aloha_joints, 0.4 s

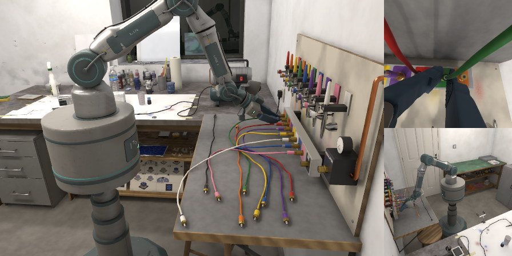R joints -17 53 106 10 -36 13, 735 190 928, 82 15 -55, -1 97 24, 11. Torso joints 266. Base. Camera 545 -967 1363, -14 91 -38, 99 13 -4
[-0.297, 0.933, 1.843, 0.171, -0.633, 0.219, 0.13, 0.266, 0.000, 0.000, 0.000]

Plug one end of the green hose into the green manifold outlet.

[-0.306, 0.978, 1.823, 0.205, -0.741, 0.202, 0.07, 0.266, 0.000, 0.000, 0.000]
